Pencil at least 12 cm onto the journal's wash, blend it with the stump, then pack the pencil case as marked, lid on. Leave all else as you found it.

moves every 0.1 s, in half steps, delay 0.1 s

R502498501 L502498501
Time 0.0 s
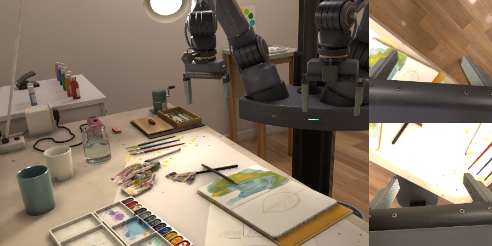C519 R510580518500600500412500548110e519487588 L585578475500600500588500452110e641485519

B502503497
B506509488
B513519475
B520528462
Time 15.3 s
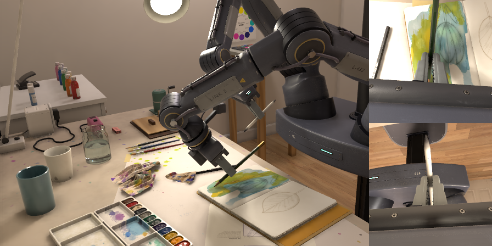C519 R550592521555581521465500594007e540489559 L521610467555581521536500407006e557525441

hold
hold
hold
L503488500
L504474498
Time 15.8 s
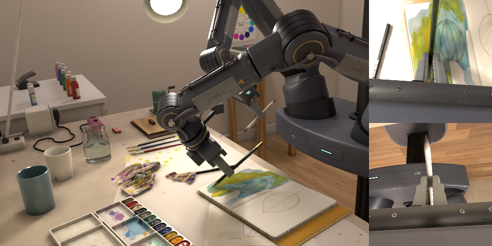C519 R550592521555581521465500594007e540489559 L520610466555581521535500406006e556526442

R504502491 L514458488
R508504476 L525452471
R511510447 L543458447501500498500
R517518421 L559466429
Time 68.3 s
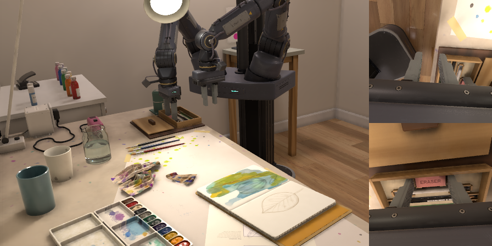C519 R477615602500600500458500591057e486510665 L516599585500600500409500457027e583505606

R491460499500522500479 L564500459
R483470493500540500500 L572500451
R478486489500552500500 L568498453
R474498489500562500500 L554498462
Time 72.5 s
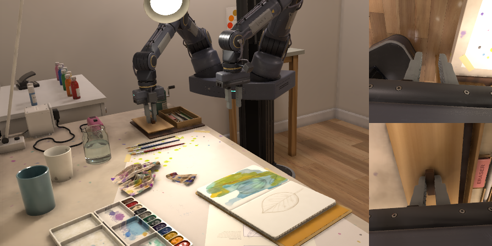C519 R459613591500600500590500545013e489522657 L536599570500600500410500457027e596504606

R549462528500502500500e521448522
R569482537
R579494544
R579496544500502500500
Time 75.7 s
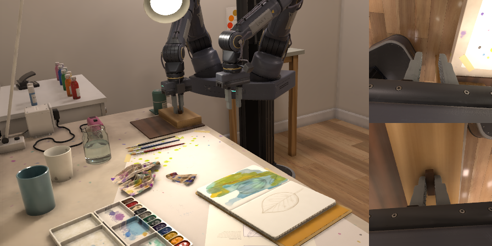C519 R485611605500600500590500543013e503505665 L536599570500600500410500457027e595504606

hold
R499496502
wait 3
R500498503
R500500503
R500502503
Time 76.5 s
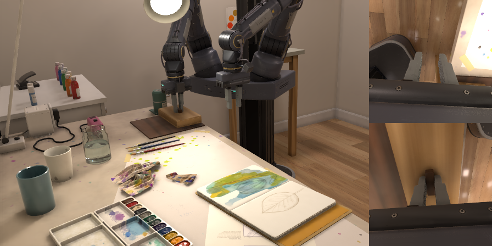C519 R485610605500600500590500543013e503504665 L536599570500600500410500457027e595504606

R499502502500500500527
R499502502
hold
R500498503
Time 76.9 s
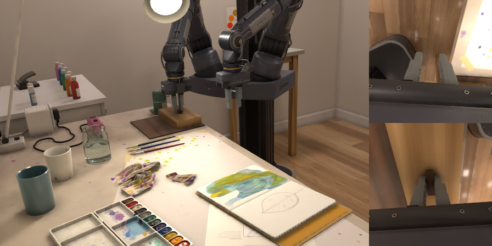C519 R485611605500600500590500543013e503505665 L536599570500600500410500457027e595504606

hold
hold
R500498503
R500490503
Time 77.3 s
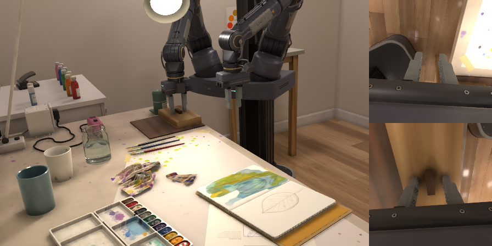C519 R485611605500600500590500543040e503505665 L536599571500600500410500457027e595504606

R500480503
R510468507
R523462512
R550470526
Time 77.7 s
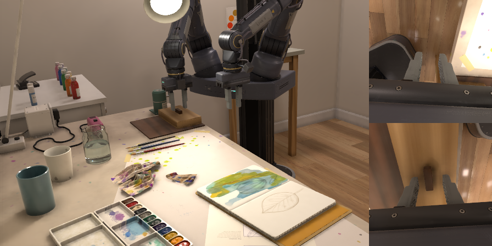C519 R486606605500600500590500543040e504503667 L536599570500600500410500457027e595504606

R575482536
R590492543
R586496542
R569498535
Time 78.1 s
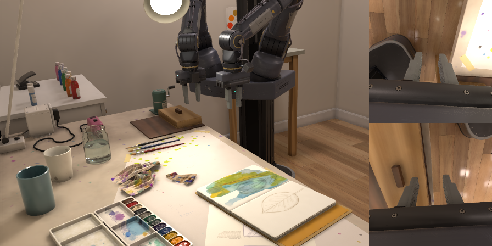C519 R502603612499600500590501543040e511496672 L536599571500600500410500457027e595504606

R545496523
R522498514
hold
hold
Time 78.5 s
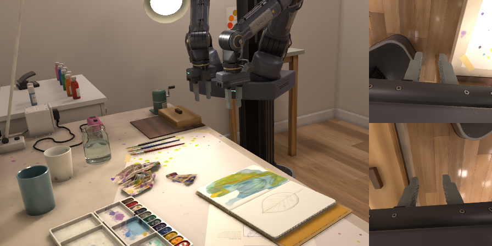C519 R510603616499600500590501543040e517493676 L536599570500600500410500457027e595504606

hold
hold
hold
hold
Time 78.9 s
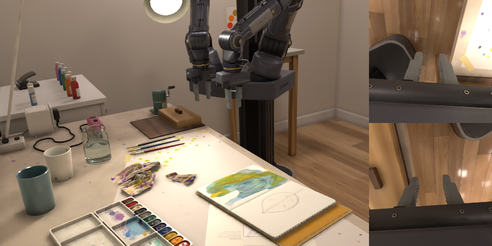C519 R510603616500600500590500543040e517493676 L536599570500600500410500457027e595504606

hold
hold
hold
hold
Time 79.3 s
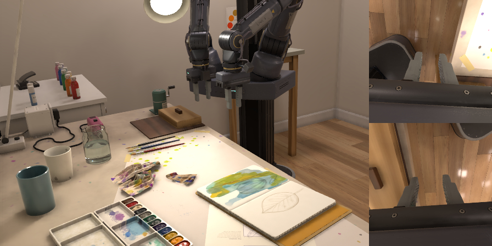C519 R510603616500600500590500543040e517493676 L536599570500600500410500457027e595504606

done
